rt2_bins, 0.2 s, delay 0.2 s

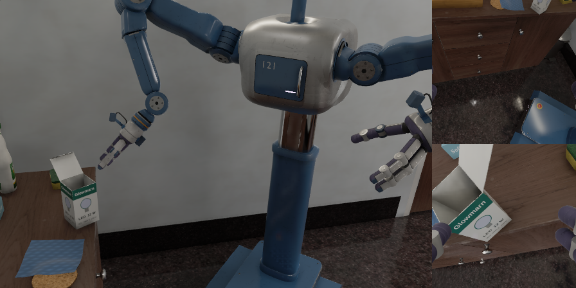R 494 -405 145, 60 -39 -70, -74 -60 -31, 101, tips 0 -60 145, 12 58 147, -12 58 147. L 521 317 368, 28 -74 -61, -88 -45 14, 126, tips 0 75 145, 12 -74 147, -12 -74 147. Camera 1254 378 677, -81 -43 -40, -49 87 4

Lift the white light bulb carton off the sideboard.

0 134 134 115 101 131 166 50 128 128 128 128 128 128 128 128 128 128 128 128 128 128 128 0 128 128 128 128 128 128 128 128 128
